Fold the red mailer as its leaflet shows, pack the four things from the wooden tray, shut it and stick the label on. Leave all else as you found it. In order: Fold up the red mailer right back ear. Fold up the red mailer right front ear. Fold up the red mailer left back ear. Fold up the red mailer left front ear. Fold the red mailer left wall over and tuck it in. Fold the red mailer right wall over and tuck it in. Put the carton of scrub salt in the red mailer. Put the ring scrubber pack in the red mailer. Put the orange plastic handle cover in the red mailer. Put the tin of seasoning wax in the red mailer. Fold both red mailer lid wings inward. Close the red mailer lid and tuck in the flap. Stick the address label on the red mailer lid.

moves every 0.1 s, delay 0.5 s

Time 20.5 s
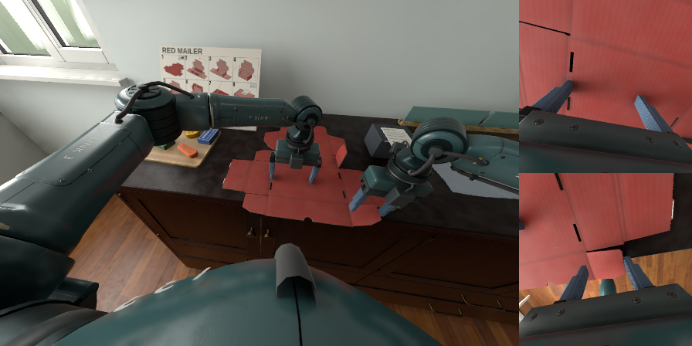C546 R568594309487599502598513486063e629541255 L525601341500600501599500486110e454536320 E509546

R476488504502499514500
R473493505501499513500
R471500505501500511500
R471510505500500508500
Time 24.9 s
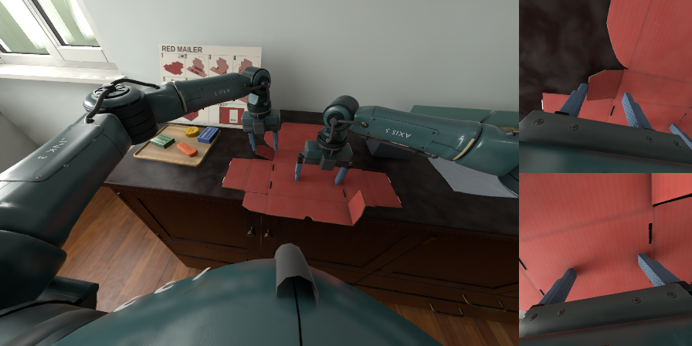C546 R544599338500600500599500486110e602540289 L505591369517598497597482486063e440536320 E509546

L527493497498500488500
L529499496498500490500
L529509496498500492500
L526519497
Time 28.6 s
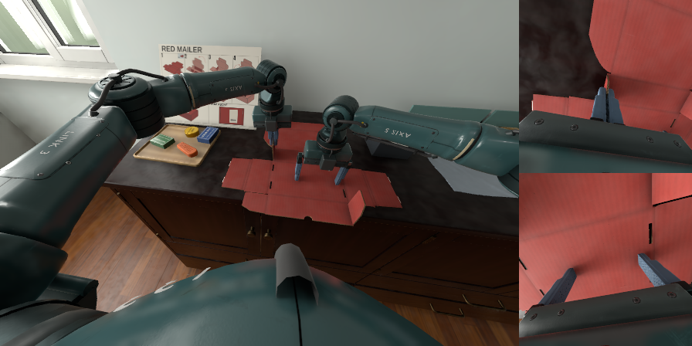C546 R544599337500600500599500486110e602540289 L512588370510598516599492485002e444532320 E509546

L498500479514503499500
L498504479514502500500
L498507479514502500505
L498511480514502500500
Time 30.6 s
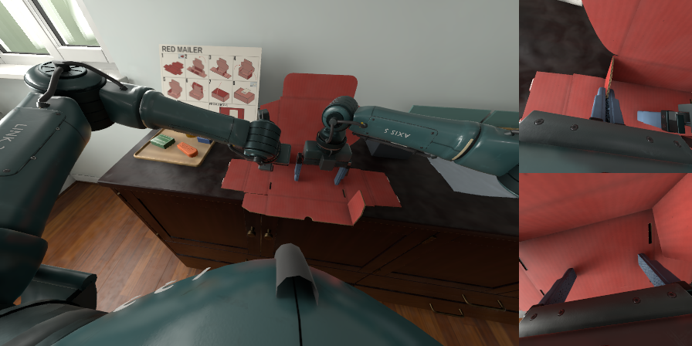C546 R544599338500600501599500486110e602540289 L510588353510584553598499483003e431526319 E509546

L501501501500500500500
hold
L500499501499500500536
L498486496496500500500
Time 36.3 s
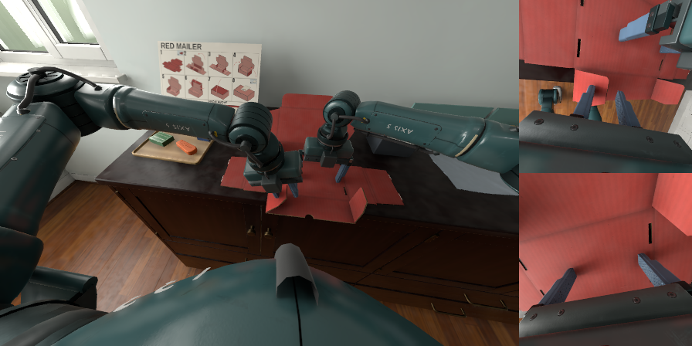C546 R544597338500600500599500486110e602539289 L516586316534592518593470480031e424526317 E509546

L489504500510495503500
hold
L500501501500500500500
L501501501500500500488
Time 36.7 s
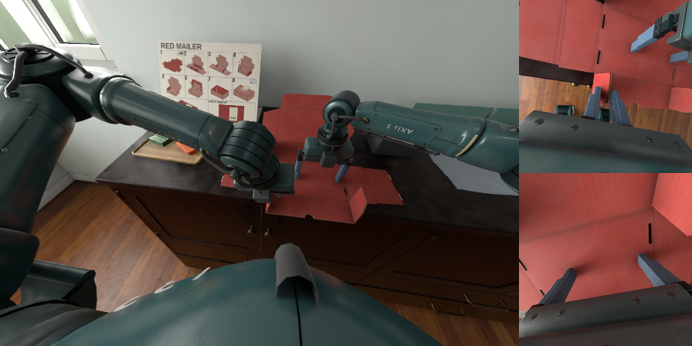C546 R544597338500600500599500486110e602539289 L508586315520588543597486482012e429521317 E509546

hold
hold
hold
hold
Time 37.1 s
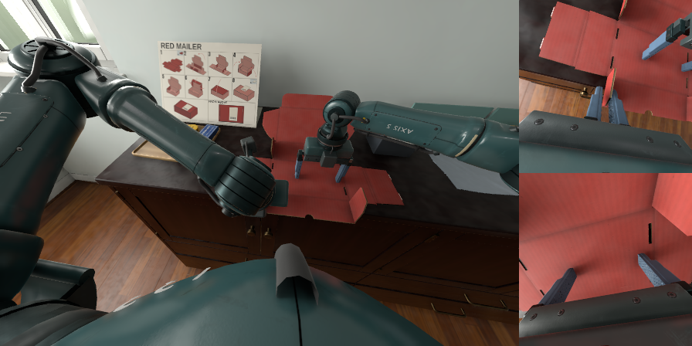C546 R544597337500600500599500486110e602539289 L504587315514583555599492487012e432521318 E509546

hold
L499499503497500502500
L499497506494500502505
L500494511490499503500
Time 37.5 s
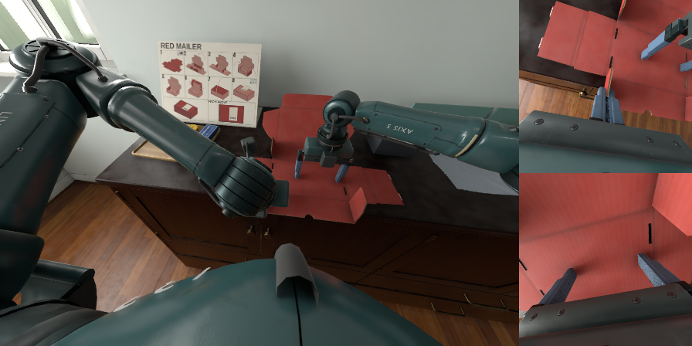C546 R544597338500600500599500486110e602539289 L504587315515582555599491486003e432521318 E509546

L501491515488498503500
L502491519487498503500
R502512498 L503492520487498502500
L503494521487498502500
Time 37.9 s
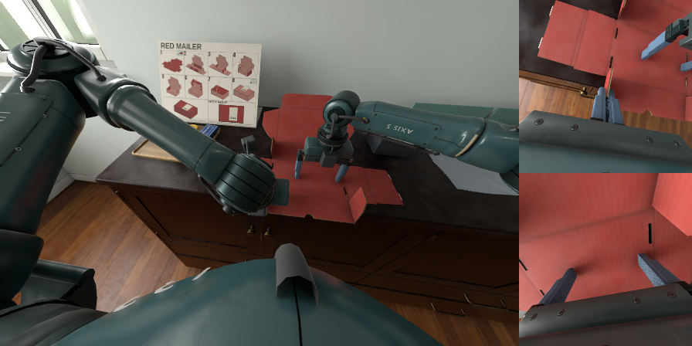C546 R544597338500600500599500486110e602539289 L504587316514585551599492486003e430521317 E509546

L504495522487498502500
L504499523487497502500
L505502523487497503500
L505506522487498503500
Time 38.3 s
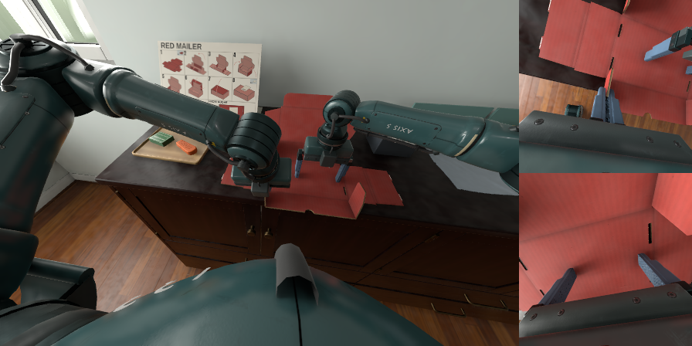C546 R544597338500600501599500484110e602539289 L505584321510594533599494489003e427520316 E509546

L504509522487498503500
L504512520487498503500
L504515518487499504500
L503517516490499504500
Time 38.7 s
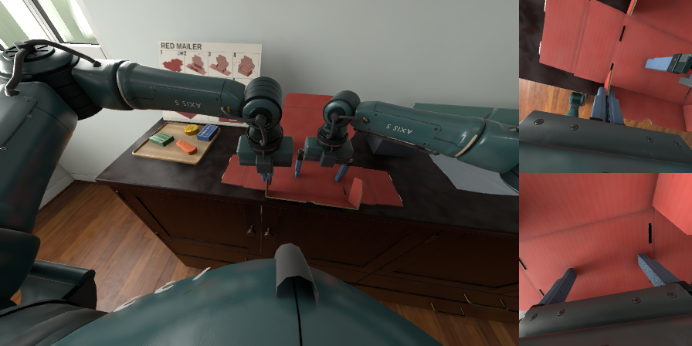C546 R544597338500600501599500484110e602539289 L505583327506599516600495492003e427522317 E509546

L503519515495499503500
L502516509498499503505
hold
hold
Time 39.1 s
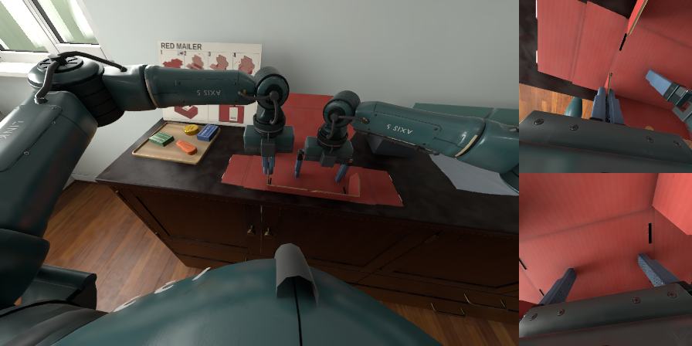C546 R544597338500600501599500484110e602539289 L507586335501600493600499493003e434527319 E509546

hold
hold
hold
R501491499499500500460 L501510499500499501490
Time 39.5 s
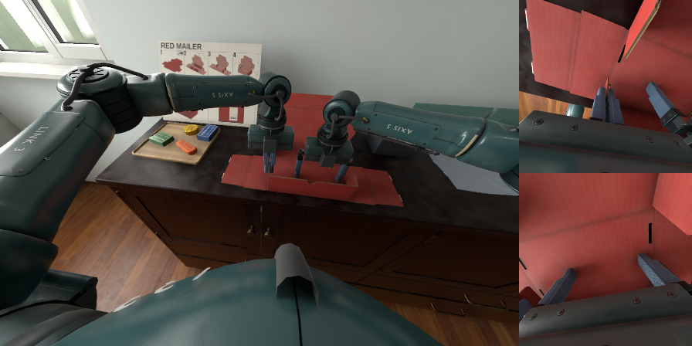C546 R544597338500600501599500484110e602539289 L507589339499599488600501493003e438530320 E509546

R502471500498503500460 L501513499
R506457504499513502460 L500512499
R513459504499524503465 L500510498500500501500
R520465506498534503500
R523471508497539503500
R523479511497542504500
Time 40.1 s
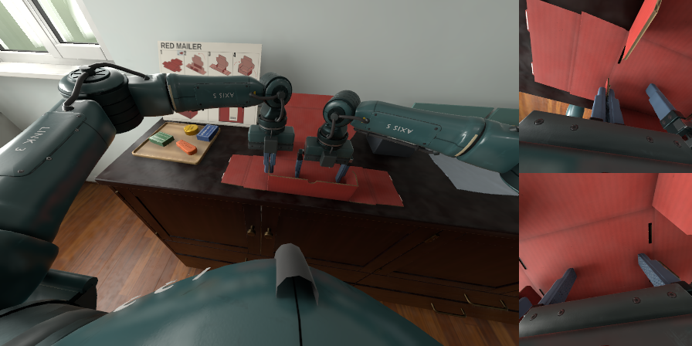C546 R544594337500600500599500483101e602536289 L507590339499599488600501494003e438530320 E509546

R523486514497543504500
R522494517497543504500
R521499520497543504500
R521501521497543504500
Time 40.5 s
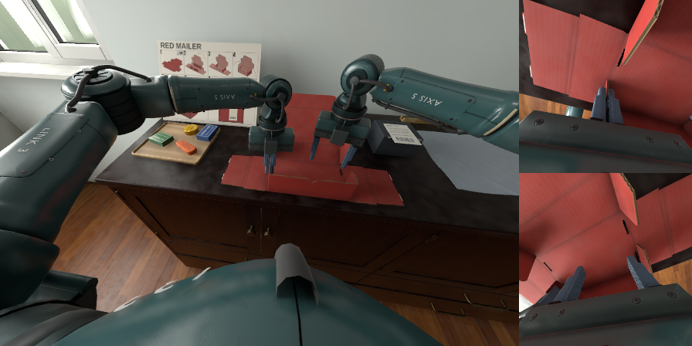C546 R550578340496600498586502448065e605530286 L507591339498599488600501494002e438530320 E509546

R520503521498541504500e502498498
R515515517499532503500
R510525512499521502500
R505522503499510500500
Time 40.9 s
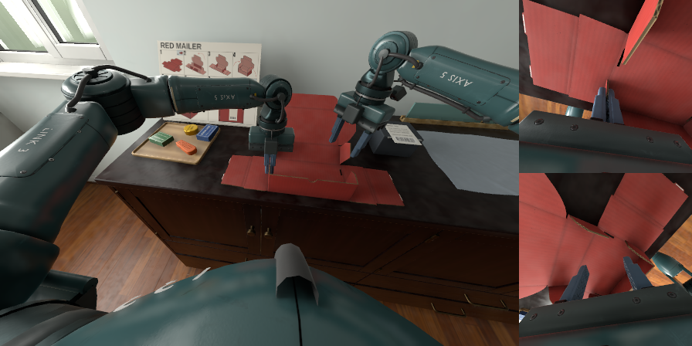C546 R559573346490599498540503408061e607530285 L507591339498599488600501494002e438530320 E509546

R501509494500503500500
R498500488
R498497487
R497497486
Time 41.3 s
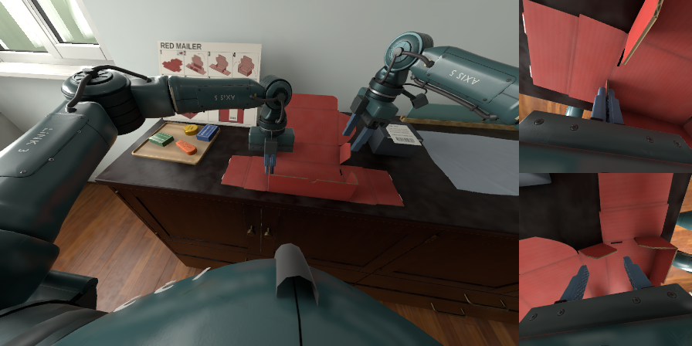C546 R567577353485599502489501401061e607532285 L507591339498599488600501494002e438530320 E509546

R497498485 L499509498
R498500485
R498502485
R497504485
